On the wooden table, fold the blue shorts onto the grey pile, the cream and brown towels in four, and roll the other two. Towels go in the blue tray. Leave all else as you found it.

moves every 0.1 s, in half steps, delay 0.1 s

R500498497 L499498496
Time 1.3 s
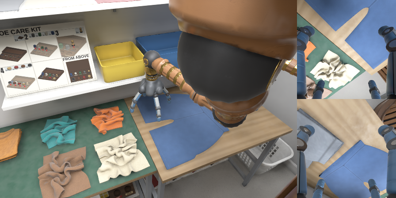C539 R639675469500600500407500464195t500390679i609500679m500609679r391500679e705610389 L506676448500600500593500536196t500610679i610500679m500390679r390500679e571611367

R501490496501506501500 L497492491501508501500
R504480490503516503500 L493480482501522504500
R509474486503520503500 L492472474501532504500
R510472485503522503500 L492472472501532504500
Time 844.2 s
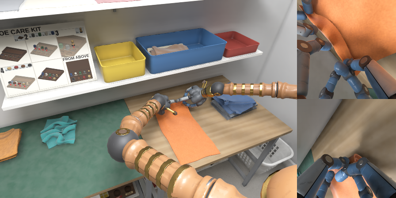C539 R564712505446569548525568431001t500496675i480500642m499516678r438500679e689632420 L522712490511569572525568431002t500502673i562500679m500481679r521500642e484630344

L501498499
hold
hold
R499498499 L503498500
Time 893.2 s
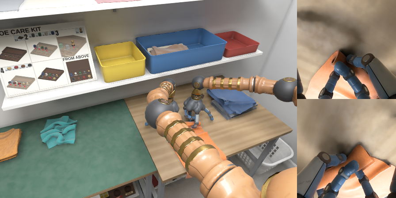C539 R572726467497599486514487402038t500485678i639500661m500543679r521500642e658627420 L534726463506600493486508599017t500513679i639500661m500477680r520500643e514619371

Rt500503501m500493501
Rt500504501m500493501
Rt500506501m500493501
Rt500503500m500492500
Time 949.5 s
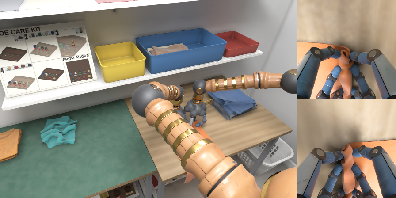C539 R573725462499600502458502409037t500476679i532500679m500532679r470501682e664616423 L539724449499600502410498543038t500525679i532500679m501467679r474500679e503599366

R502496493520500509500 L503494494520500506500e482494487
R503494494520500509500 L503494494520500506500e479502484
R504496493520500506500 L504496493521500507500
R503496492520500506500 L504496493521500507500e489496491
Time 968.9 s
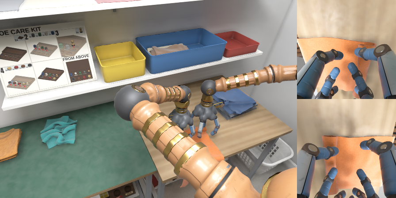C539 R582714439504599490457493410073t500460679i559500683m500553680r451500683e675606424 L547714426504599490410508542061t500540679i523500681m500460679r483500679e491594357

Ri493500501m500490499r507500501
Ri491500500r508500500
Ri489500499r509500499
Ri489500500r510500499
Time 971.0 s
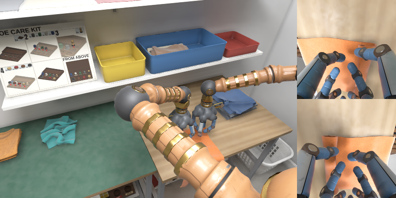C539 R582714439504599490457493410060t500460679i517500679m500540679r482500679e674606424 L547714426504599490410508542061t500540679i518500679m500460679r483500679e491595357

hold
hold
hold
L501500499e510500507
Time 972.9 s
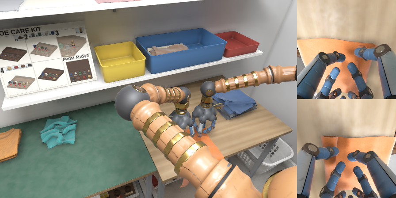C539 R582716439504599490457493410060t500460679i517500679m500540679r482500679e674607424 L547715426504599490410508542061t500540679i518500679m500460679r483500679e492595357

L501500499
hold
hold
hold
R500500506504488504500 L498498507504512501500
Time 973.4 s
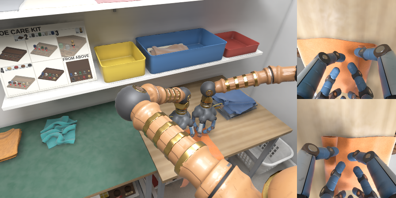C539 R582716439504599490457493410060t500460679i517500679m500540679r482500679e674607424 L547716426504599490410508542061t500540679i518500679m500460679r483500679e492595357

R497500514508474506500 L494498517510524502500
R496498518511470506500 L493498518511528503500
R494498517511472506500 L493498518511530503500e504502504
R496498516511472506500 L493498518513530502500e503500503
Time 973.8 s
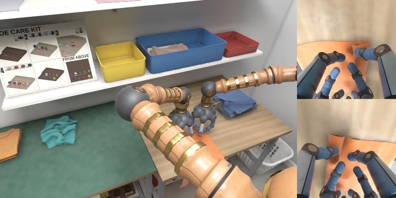C539 R581716442502600496472496404060t500460679i517500679m500540679r482500679e675607424 L545716430502600495417504555061t500540679i518500679m500460679r483500679e492595357

R496498516511470506500 L493500518513528502500
R497500517511472506500e506500500 L493498518513528502500
R497496520511472506500e503496500 L494496520514528503500
R498498518511472506500e506502500 L494498517513528504500
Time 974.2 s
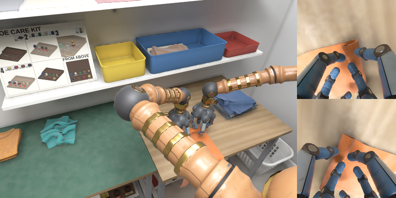C539 R579716447497600504494504400060t500460679i517500679m500540679r482500679e676606424 L544716435500600504432497573061t500540679i518500679m500460679r483500679e491594357

R497498517510472507500e506500500 L493498518511528503500
R497498517510472507500e508506500 L493500518513528502500
R494498517511472506500e506506500 L493498518513530502500
R496500516511472506500 L493498518513530502500
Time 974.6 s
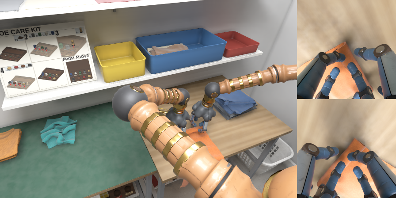C539 R578716452491599510516512402060t500460679i517500679m500540679r482500679e679605424 L542716440500599513450488586061t500540679i518500679m500460679r483500679e490594355

R497500517511474506500 L493500518513526502500
R497512508506484503500 L498512510507514502500
R497524500501494501500 L503524503e511520511
R497528497 L506528500
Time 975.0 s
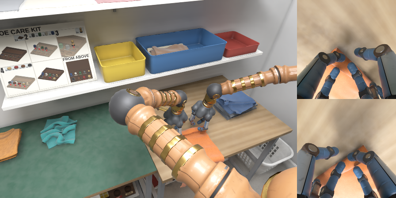C539 R577717455486598515533519408060t500460679i517500679m500540679r482500679e680606424 L540717444502598520467481592061t500540679i518500679m500460679r483500679e488596354

R497526497 L504526499
R499516496 L503516497
hold
L500498497
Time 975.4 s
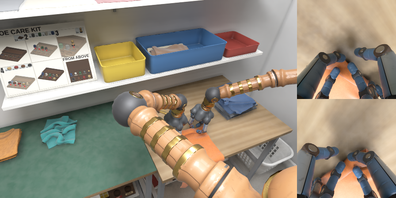C539 R576723455486598514534519408058t500460679i517500679m500538678r482500679e679609424 L541723444502598520466481592060t500540679i517500679m500461679r483500679e489599356

hold
hold
R501500499 L501500499500502500500
R501502499 L501502499
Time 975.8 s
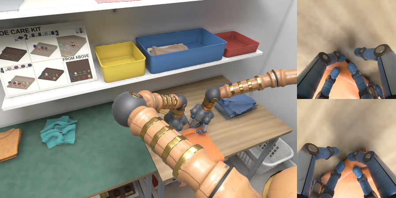C539 R576723455486598515534519408058t500460679i517500679m500538678r482500679e679609424 L541723444502598520466481592059t500540679i517500679m500461679r483500679e489599355

hold
hold
hold
R500502497
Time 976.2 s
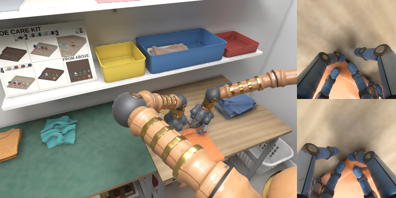C539 R576723455486598515534519408058t500460679i517500679m499538678r482500679e679610424 L541723444502598520467481593059t500540679i517500679m500461679r483500679e489600355

hold
hold
R501500499
hold
hold
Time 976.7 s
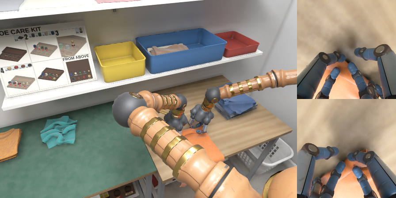C539 R576723455486598515534519408057t500460679i517500679m500537678r482500679e679610424 L541723444502598520467481593059t500540679i517500679m500461679r483500679e489600355

R501502499
hold
R500502500
hold
hold
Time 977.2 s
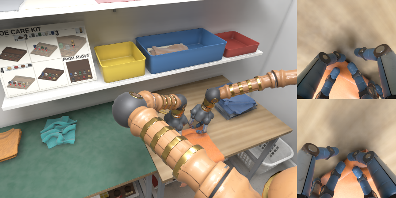C539 R576724455486598514534519408057t500460679i517500679m499537678r482500679e679610424 L541723444502598520467481593059t500540679i517500679m500461679r483500679e489600355

R501502499
R501504499
hold
hold
R500504500
R500506500
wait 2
R496504513 L494500511
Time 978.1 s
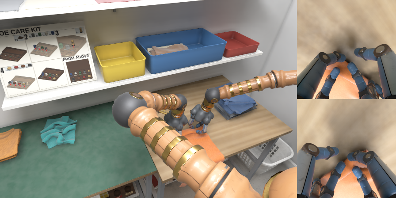C539 R576724455486598514534518408057t500460679i517500679m499537677r482500679e679610424 L541723444502598520467481593059t500540679i517500679m500462679r483500679e489600356

R490504527 L490500524
R487504532e472510500 L488500531
R487504532 L488500531
R488504534 L488500528e517516514
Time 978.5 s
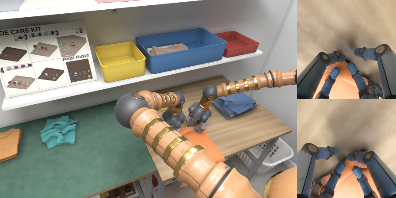C539 R574724461486598514534518408057t500460679i517500679m499537678r482500679e676611424 L539723450502598520467482593061t500540679i517500679m500460679r483500679e491602357

R487504532 L488500528e517512512
R488504534 L488498531
R488504534 L490500530
R488506531 L490502527
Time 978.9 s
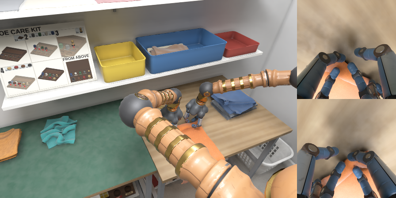C539 R571724468486598514534518408058t500460679i517500679m499538678r482500679e671612423 L536723456502598520467482593061t500540679i517500679m500460679r483500679e494604359

R488504534 L487498530
R487504532 L488500528
R488504531 L490500530
R488504534 L488498531
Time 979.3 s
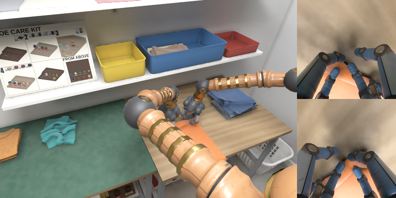C539 R568724475486598513534517408058t500460679i517500679m499538678r482500679e666615423 L533723463502598520467482593061t500540679i517500679m500460679r483500679e497608361

R488504534 L488500528e525516517
R488504531e462518495 L488500528
R490504530 L490498527
R493504518 L493498515
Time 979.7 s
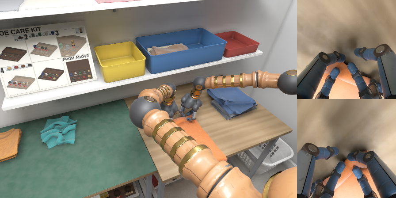C539 R565724483486598514534518408058t500460679i517500679m499538678r482500679e660618422 L531723470502598520467482593060t500540679i517500679m500460679r483500679e501610364

R499504504
hold
hold
hold
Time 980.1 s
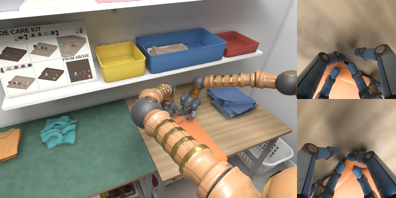C539 R564724484486598514534518408058t500460679i517500679m499538678r482500679e658618421 L530723471502598520467482593060t500540679i517500679m500461679r483500679e502611365

hold
hold
hold
hold
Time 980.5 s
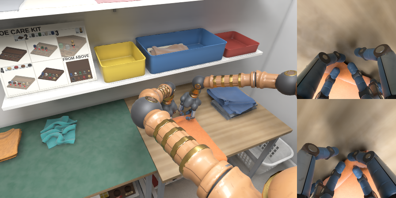C539 R564724484486598514534518408058t500460679i517500679m499538678r482500679e658618421 L530723471502598520467482593060t500540679i517500679m500461679r483500679e502611365

hold
R501490499504500501500 L501486499504500501500
R501474496508500503500 L503474497507500502500
R502466493508500503500 L504468496507500502500
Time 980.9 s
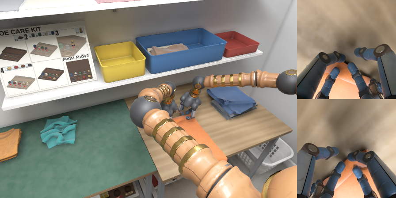C539 R564722484485598516534520408059t500460679i517500679m499539678r482500679e659618422 L530722471501598522467480592060t500540679i517500679m500461679r483500679e501610364

R501464496507500504500 L503468497506500503500
R496476510507500504500e494490500 L497478511508500503500e506492506
R493490524508500503500 L491490525508500503500e518504513
R488494531508500503500 L490498530508500503500
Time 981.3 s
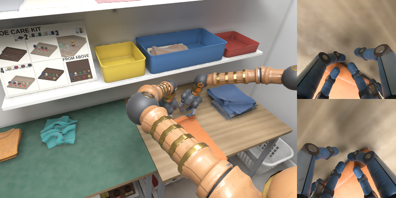C539 R563716486483596522533526409059t500460679i517500679m500539679r482500679e662613423 L529716473499596528468474591060t500540679i517500679m500460679r483500679e499605363

R488498531508500503500 L490500530508500503500
R490504530507500502500 L487504530507500502500
R493512527506500503500 L490510527504500501500
R496520516 L496520516
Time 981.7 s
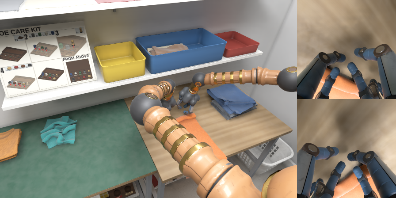C539 R561717494481595526533531411059t500460679i517500679m500539679r482500679e658614422 L527717481498595532468469590060t500540679i517500679m500460679r483500679e502608365

R500524503 L503524503
R500514497 L500514497
L501502496503500500500
hold
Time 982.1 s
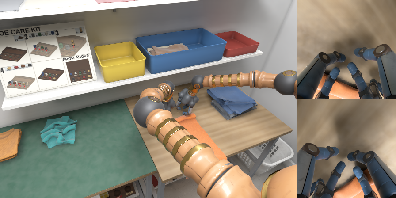C539 R560721495480594527532532411059t500460679i517500679m500539679r482500679e656618421 L526721483498595532468468589060t500540679i517500679m500460679r483500679e504612366

hold
hold
R504500493499500499500 L504500490497498500500
R506500486494500497500 L507500482494500500500
